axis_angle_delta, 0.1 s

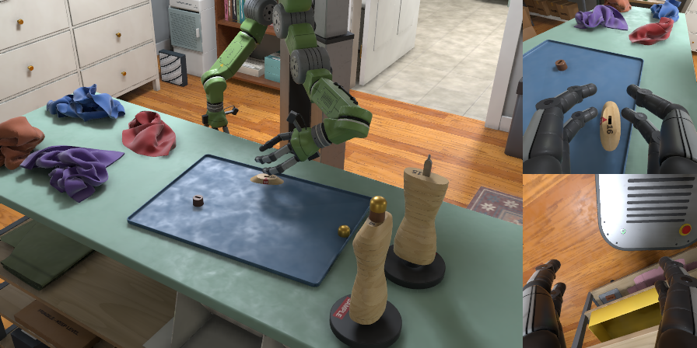R 179 -182 550, 0 0 -100, 0 100 0, 126, tips 18 -74 147, 18 74 147, -18 74 147, -18 -74 147. L 342 450 851, 65 -57 -50, -66 -76 0, 39, tips 18 30 147, 18 -25 146, -18 -25 146, -18 25 146. Base. Camera 1021 1604 1627, -43 -74 -52, -86 51 -1

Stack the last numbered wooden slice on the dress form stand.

right position: 0.0 0.0 0.0; thumb: 0.0 0.0 0.0; ring: 0.0 0.0 0.0
left position: 0.0 -0.1 -0.4; rotation: -0.40 0.91 -0.07 0.2; gripper: 3.9; thumb: 0.0 -0.2 0.0; index: 0.0 -0.2 0.1; middle: 0.0 -0.2 0.1; ring: 0.0 0.2 0.1
base: 0.0 0.0 0.0
